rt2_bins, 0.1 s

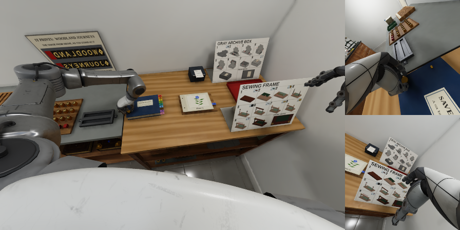R 488 -465 1253, 0 0 -100, 100 0 0, 104, tips 9 -10 133, 25 112 135, 7 113 135, -11 113 131. L 507 369 936, 0 0 -100, 41 -91 0, 19, tips 16 -33 133, 27 -69 135, 6 -68 135, -11 -46 60. Base. Head 9 57. Camera 124 11 1564, 53 9 -84, 16 -99 0

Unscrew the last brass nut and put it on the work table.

0 128 128 128 128 128 128 0 128 128 128 128 128 128 128 128 128 128 128 128 128 128 129 128 128 89 178 128 130 128 128 127 128 128 126 128 128 128 130 128 128 128 128 128
